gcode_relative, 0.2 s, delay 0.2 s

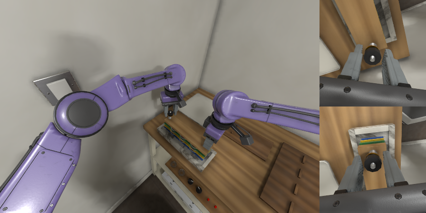R 385 -221 1003, 0 0 -100, -68 73 0, 37. L 560 -80 1004, 1 0 -100, -14 99 0, 37. Base. Head -3 43. Camera 133 -5 1447, 73 -4 -68, -5 -100 0

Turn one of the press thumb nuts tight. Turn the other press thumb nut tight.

T1 G91 G1 X0.0 Y0.0 Z0.0 A0.1 B-0.2 C24.3 S37.3
T2 G91 G1 X-0.6 Y0.1 Z0.0 A0.0 B0.1 C24.3 S36.9
